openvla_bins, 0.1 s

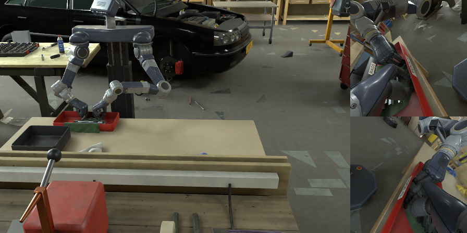R -569 8 2122, 1 91 42, 100 1 -5, 0, tips 16 43 124, 23 53 124, 6 48 125, -10 43 56, -22 42 51. L -456 10 2113, 0 91 42, 100 2 -4, 0, tips 15 -42 124, 24 -57 125, 9 -56 125, -10 -43 56, -22 -42 51. Base. Camera 1744, -1 -90 -43

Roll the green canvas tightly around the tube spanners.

129 127 127 128 128 128 0 128 128 128 128 128 128 128 128 128 128 128 128 128 128 128 128 127 126 129 130 128 0 128 128 128 128 128 128 128 128 128 128 128 128 128 128 128 128 128 128
